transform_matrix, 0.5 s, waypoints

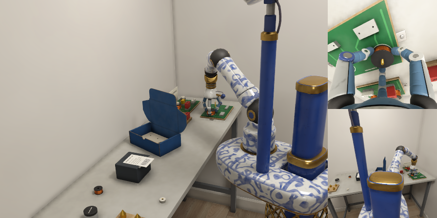R 563 -258 880, 1 0 -100, 49 87 0, 45, tips 0 -30 146, 26 16 146, -27 15 146. Base. Camera -729 1224 1691, 70 -61 -37, -67 -74 -6
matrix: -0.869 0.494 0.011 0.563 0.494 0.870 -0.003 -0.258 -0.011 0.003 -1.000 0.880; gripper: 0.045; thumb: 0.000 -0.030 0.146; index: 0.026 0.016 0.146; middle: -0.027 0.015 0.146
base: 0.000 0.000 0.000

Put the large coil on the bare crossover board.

matrix: -0.869 0.494 0.011 0.563 0.494 0.869 -0.003 -0.258 -0.011 0.003 -1.000 0.881; gripper: 0.065; thumb: 0.000 -0.041 0.147; index: 0.035 0.021 0.147; middle: -0.036 0.021 0.147
